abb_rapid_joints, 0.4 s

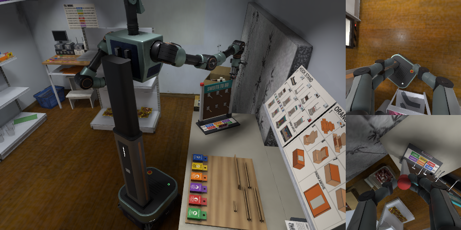R joints 62 15 41 8 -103 167, 667 -391 1181, 0 0 -100, -100 -2 0, 21, tips 0 -19 145, 12 18 146, -12 19 146. L joints -55 10 133 0 -98 -142, 53 292 972, -34 14 -93, 82 52 -22, 39, tips 0 29 146, 12 -28 146, -12 -28 147. Torso joints 943. Base. Camera -857 -1015 1878, 65 53 -55, 62 -79 -3
T_ROB_R: MoveAbsJ [61.9,15.4,40.6,7.7,-103.0,167.1], vmax, fine, tool0;
T_ROB_R: g_MoveTo 20.7;
T_ROB_R: Set_thumb [0.0,-19.3,145.1];
T_ROB_R: Set_index [11.5,17.8,146.3];
T_ROB_R: Set_middle [-11.5,19.2,146.4];
T_ROB_L: MoveAbsJ [-54.7,10.1,133.0,0.2,-98.5,-142.3], vmax, fine, tool0;
T_ROB_L: g_MoveTo 39.5;
T_ROB_L: Set_thumb [0.0,28.7,145.7];
T_ROB_L: Set_index [11.5,-27.6,146.2];
T_ROB_L: Set_middle [-11.5,-28.2,146.8];
Set_torso [942.7];
Set_base [0.0,0.0,0.0];

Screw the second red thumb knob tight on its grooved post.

T_ROB_R: MoveAbsJ [62.0,15.4,40.4,7.6,-102.9,168.0], vmax, fine, tool0;
T_ROB_R: g_MoveTo 24.6;
T_ROB_R: Set_thumb [0.0,-22.0,145.5];
T_ROB_R: Set_index [11.5,20.3,146.6];
T_ROB_R: Set_middle [-11.5,21.6,146.7];
T_ROB_L: g_MoveTo 39.6;
T_ROB_L: Set_index [11.5,-28.0,146.2];
T_ROB_L: Set_middle [-11.5,-28.1,146.9];
Set_base [-0.1,0.0,0.0];
